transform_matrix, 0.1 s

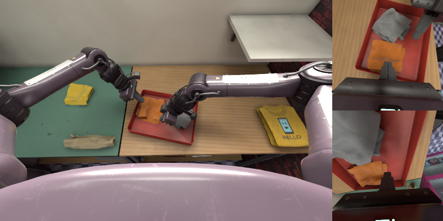R 419 21 92, 8 43 -90, -98 20 1, 0. L 517 129 114, -2 -46 -89, -100 5 0, 0. Base. Head 0 60. Camera 124 1 682, 50 0 -86, 0 -100 0
right matrix: -0.188 -0.979 0.079 0.419 -0.879 0.204 0.430 0.021 -0.437 0.011 -0.899 0.092; gripper: 0.000
left matrix: -0.046 -0.999 -0.021 0.517 -0.884 0.051 -0.465 0.129 0.465 -0.003 -0.885 0.114; gripper: 0.000
base: 0.000 0.000 0.000
head: 0.002 1.040

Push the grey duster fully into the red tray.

right matrix: -0.193 -0.979 0.072 0.417 -0.886 0.205 0.415 0.014 -0.421 0.016 -0.907 0.095; gripper: 0.002
left matrix: -0.035 -0.999 -0.016 0.520 -0.880 0.038 -0.473 0.132 0.473 -0.002 -0.881 0.115; gripper: 0.005
head: 0.004 1.040
